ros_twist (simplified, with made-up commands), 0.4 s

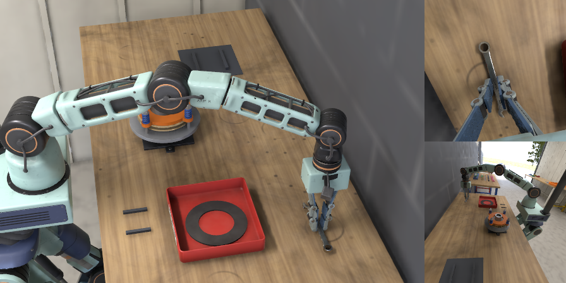R 674 -216 23, -1 0 -100, -100 1 1, 12. Base. Camera 210 -1338 1231, 14 76 -63, 98 -19 -1

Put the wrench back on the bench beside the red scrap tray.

twist: {linear: {x: 0.000, y: 0.000, z: -0.006}, angular: {x: 0.00, y: 0.00, z: 0.00}}
gripper: {position: 0.000}
cmd_vel: {linear: {x: 0.000, y: 0.000}, angular: {z: 0.000}}
